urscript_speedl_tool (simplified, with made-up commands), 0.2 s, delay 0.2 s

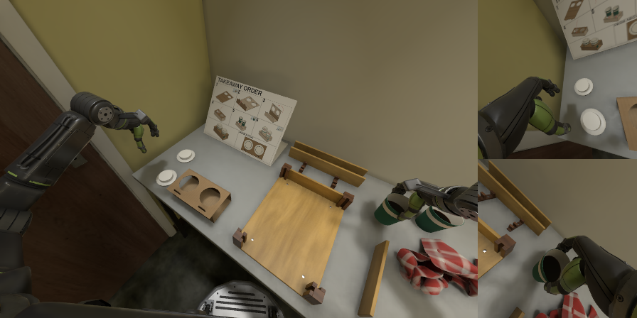R 495 489 256, 0 100 -1, 43 1 90, 70, tips 15 4 124, 24 88 125, 6 90 125, -10 42 58, -22 41 52. L -329 423 478, 0 100 -1, -10 -1 -99, 73, tips 15 -3 125, 23 -91 126, 6 -91 126, -10 -40 66, -21 -39 60. Base. Camera 1412, 0 74 68, 100 0 0

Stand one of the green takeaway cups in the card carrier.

right: speedl(in_tool([0.087, -0.019, -0.115, 0.00, 0.00, -0.37]), a=5)
right: rq_move(108)
right: set_thumb([0.000, 0.000, 0.000])
right: set_index([0.000, 0.000, 0.000])
right: set_middle([0.000, 0.000, 0.000])
right: set_ring([0.000, 0.000, 0.000])
right: set_little([0.000, 0.000, 0.000])
left: speedl(in_tool([0.000, 0.002, -0.001, 0.00, 0.00, 0.00]), a=5)
left: rq_move(61)
left: set_thumb([0.000, 0.000, 0.000])
left: set_index([0.000, 0.000, 0.000])
left: set_middle([0.000, 0.000, 0.000])
left: set_ring([0.000, 0.000, 0.000])
left: set_little([0.000, 0.000, 0.000])
set_base([0.000, 0.000, 0.00])
